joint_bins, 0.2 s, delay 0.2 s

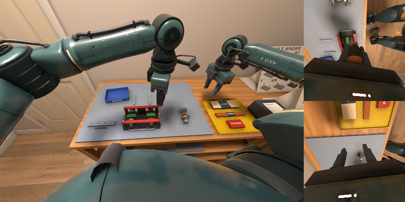R joints 79 83 -74 107 -90 95 -61, 389 -430 159, 0 0 -100, -100 8 0, 50. L joints 98 -9 -81 83 97 -99 -28, 349 -138 228, 0 0 -100, -84 54 0, 29. Torso joints 390. Base. Head -18 47. Camera 105 -25 498, 65 -21 -73, -31 -95 0

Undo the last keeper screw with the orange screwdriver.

128 128 128 128 128 128 128 115 124 128 132 128 124 124 42 0 128 128 128 128 128 128
